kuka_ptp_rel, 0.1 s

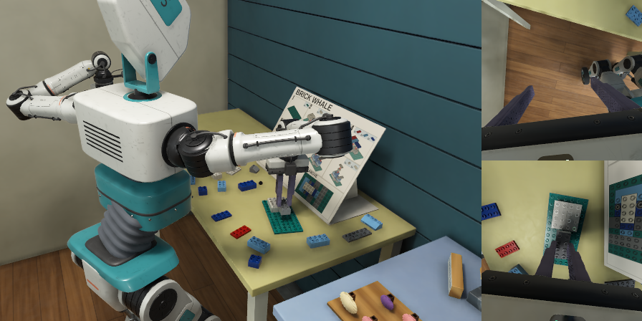R joints 111 56 -123 116 -85 71 6, 400 -261 849, -1 0 -100, 77 -63 -1, 24. L joints 114 112 -88 134 -79 114 -155, 220 439 973, 0 0 -100, 0 -100 0, 128. Torso joints 322. Base. Camera -548 -873 1569, 68 58 -45, 65 -76 1

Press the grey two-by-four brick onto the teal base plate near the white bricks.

R: PTP_REL {A1 -0.13, A2 -0.27, A3 -0.03, A4 -0.16, A5 0.01, A6 0.00, A7 0.27}
R: GRIP(0.2)
